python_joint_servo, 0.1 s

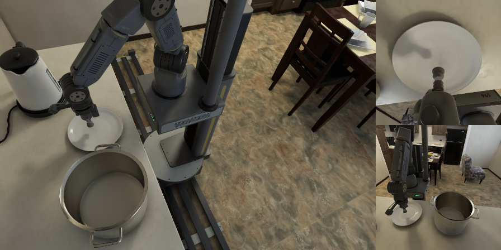R joints -48 21 -34 124 18 40 1, 423 111 40, 0 0 -100, 0 -100 0, 40. Torso joints 508. Base. Camera 372 678 794, -32 -48 -82, -90 41 11
arm.servo_j([-0.837, 0.360, -0.600, 2.166, 0.313, 0.702, 0.024])
arm.gripper.move(0.040)
torso.move(0.508)
base.move(0.000, 0.000, 0.000)

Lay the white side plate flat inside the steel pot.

arm.servo_j([-0.830, 0.373, -0.590, 2.171, 0.327, 0.683, 0.016])
